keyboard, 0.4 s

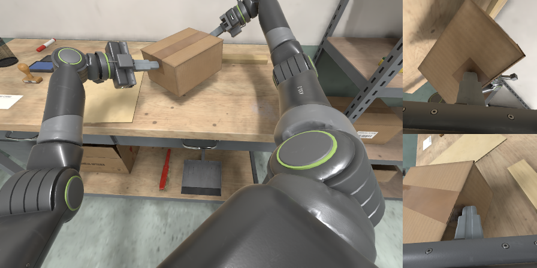R 23 266 694, -81 59 -3, 25 39 89, 0. L -142 274 520, 78 28 56, -20 -74 64, 0. Camera 1311, 0 75 67, 100 0 0

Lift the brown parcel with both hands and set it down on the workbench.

R> d31 f27 w9 e3 L> d16 f29 w16 i2 e1 l3
